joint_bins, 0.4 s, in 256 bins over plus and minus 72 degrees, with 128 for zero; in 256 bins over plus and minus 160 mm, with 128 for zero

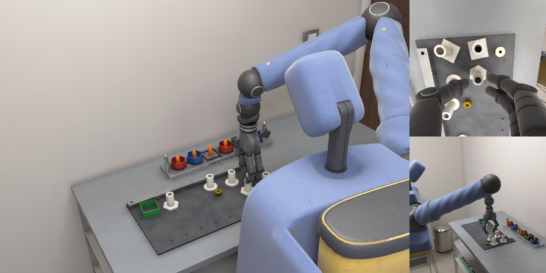R joints 120 29 -118 121 -66 15 -2, 642 -93 892, 1 1 -100, -100 -1 -1, 35, tips 0 -29 177, 15 28 178, -15 28 178. Torso joints 562. Base. Camera -563 486 1822, 82 -29 -50, -36 -93 -6

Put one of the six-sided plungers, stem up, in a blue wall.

124 127 127 127 128 125 128 41 128 132 128 128 124 128 128 124 128 128 128 128 128
